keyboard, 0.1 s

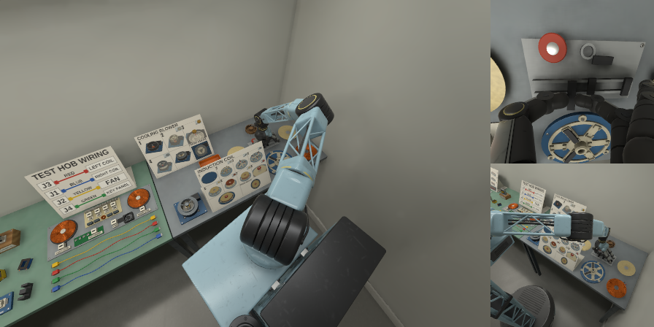R 131 1096 934, 8 100 4, 88 -9 46, 8, tips 0 -18 158, 30 118 163, 0 13 160, -30 114 165. Base. Camera 1132, 0 82 57, 100 0 0

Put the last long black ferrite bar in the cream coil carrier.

> d8 r6 s5 e4 x8 index 0 1 -1
